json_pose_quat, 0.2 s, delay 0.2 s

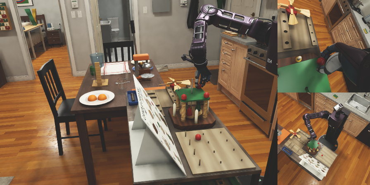R 412 -141 165, 20 16 -97, -74 -62 -26, 34, tips 13 16 104, 20 63 105, 5 63 105, -8 34 55, -18 33 50. Base. Camera 792 913 617, -5 -91 -40, -100 8 -5
{"arm": {"position": [0.412, -0.141, 0.165], "rotation": [0.118, -0.899, 0.418, -0.058], "gripper": 0.034, "thumb": [0.013, 0.016, 0.104], "index": [0.020, 0.063, 0.105], "middle": [0.005, 0.063, 0.105], "ring": [-0.008, 0.034, 0.055], "little": [-0.018, 0.033, 0.050]}, "base": [0.000, 0.000, 0.000]}

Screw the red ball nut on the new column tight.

{"arm": {"position": [0.412, -0.141, 0.164], "rotation": [0.124, -0.947, 0.293, -0.043], "little": [-0.018, 0.033, 0.049]}}
